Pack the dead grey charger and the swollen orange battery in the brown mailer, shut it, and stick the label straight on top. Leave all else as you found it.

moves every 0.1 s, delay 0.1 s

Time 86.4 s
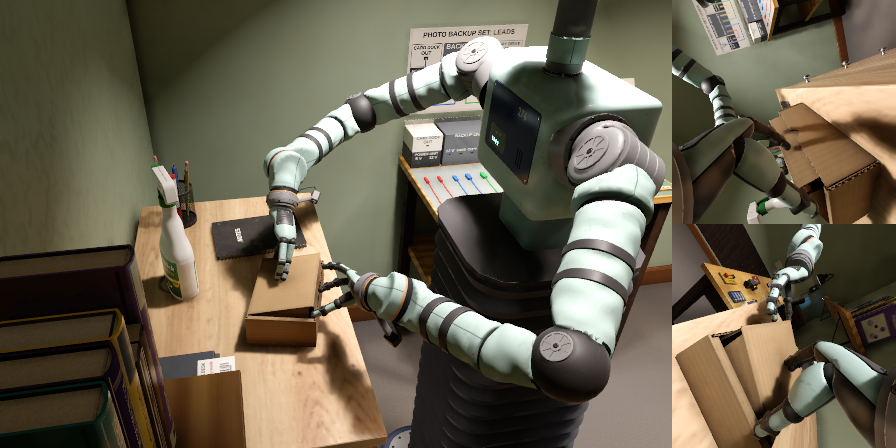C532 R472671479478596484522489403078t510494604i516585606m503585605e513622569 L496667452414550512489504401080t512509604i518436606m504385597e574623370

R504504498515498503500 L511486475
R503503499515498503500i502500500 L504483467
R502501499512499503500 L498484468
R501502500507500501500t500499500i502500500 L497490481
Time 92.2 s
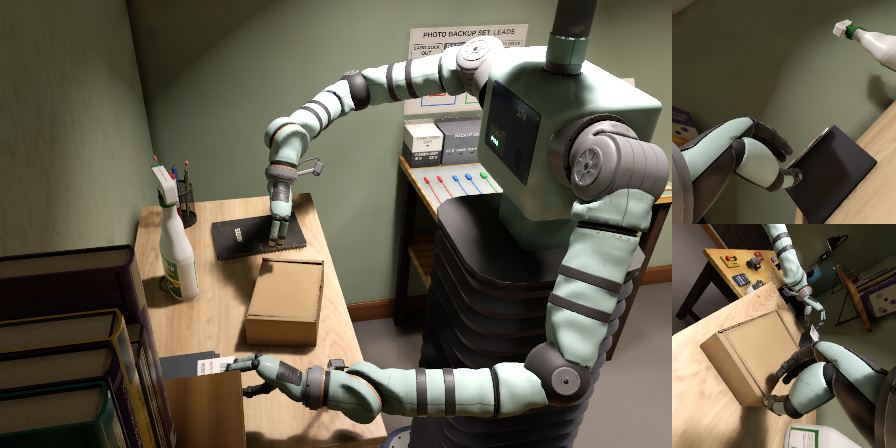C532 R469661491479598500505502400026t513520604i517558606m504559605e511612577 L460671402417556505555583497020t512477605i518445605m503444605e581653396

hold
hold
hold
Lt500494500i500504500m500506500
L501498501
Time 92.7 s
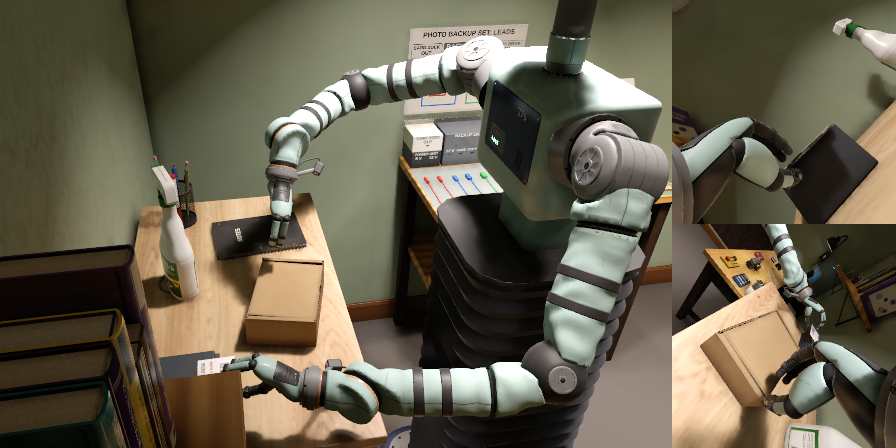C532 R470661491479598500505502400026t513520604i517558606m504559605e511612577 L460671402417556505556583497018t513476605i518445605m503445606e581653396

Li500504500m500506500
L501498501t500495500i500504500m500506500
L501497501t500495500i500504500m500506500
L501496501t500495500i500504500m500506500
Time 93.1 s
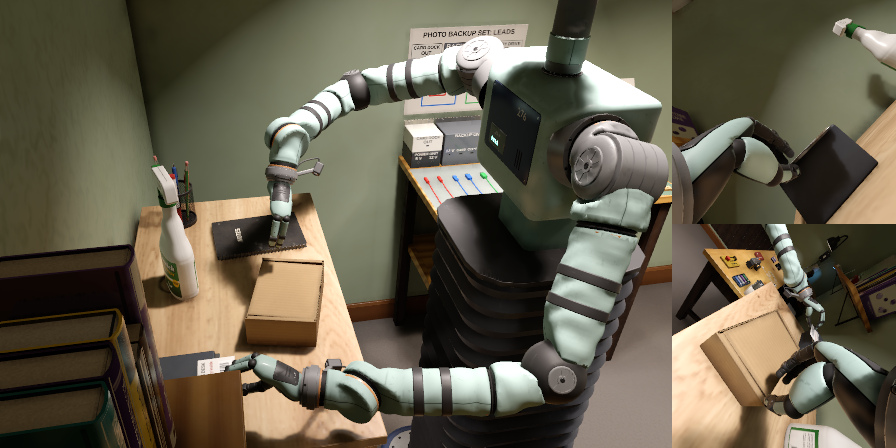C532 R470661491479598500505502400026t513520604i517558606m504559605e511612577 L460671402417556505556583497005t513470605i518450605m503453606e581653396

Lt500495500i500505500m500505499
Lt500495500i500505500
Lt500497500i500505500m500501499
Lt500496499i500501500m500503499
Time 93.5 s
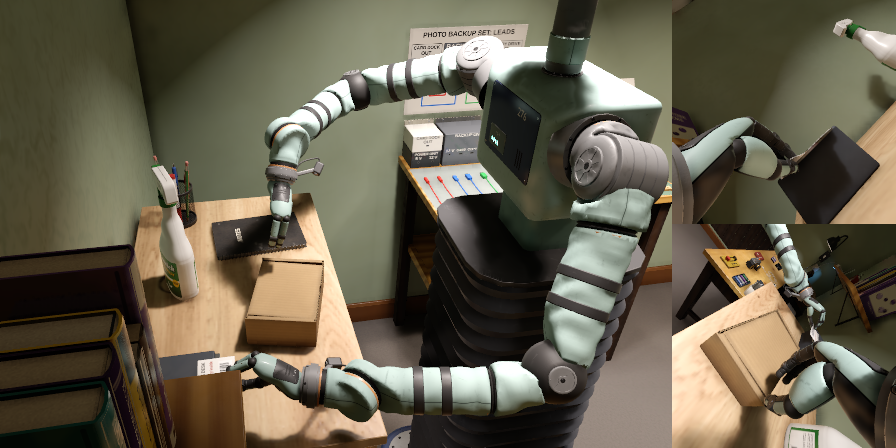C532 R470661491479598500505502400026t513520604i517558606m504559605e511612577 L460670402417556505556583497000t513466605i518455606m503456606e581653396

Lt501492497i500504498m500504498
Lt501487495i499507497m501506498
Lt501488495i499508496m501506497
hold
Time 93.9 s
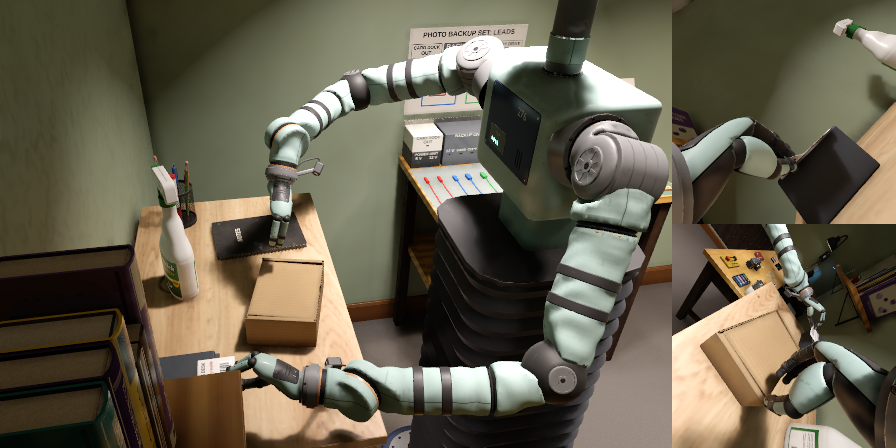C532 R469661491479598500505502400026t513520604i517558606m504559605e511612577 L460670402417556505556583497000t513464604i517455605m504456606e581653396

L501498500
L501496500i500507497
L500494500500500499500
L500492501
